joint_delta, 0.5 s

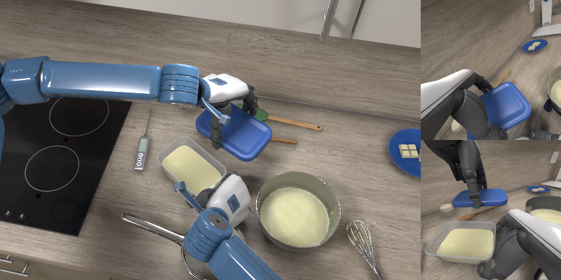R joints 72 4 -96 101 -155 63 -57, 598 358 27, -5 62 -79, 100 4 -3, 59, tips 21 12 177, 21 121 178, 9 64 89, -15 61 79, -31 60 72. L joints 68 74 -67 117 54 -70 66, 722 430 144, 7 -10 -99, -95 -31 -4, 119, tips 22 3 177, 33 -137 178, 9 -138 178, -14 -61 79, -31 -59 73. Torso joints 409. Camera 309 -103 1056, 30 48 -82, 84 -54 0

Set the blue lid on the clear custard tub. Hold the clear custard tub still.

R500501500499500499500485t501509500i501491500m500500500r500500500l501500500 L442654502625541610459485t500484502i500507501m500508500r500500500l501500500
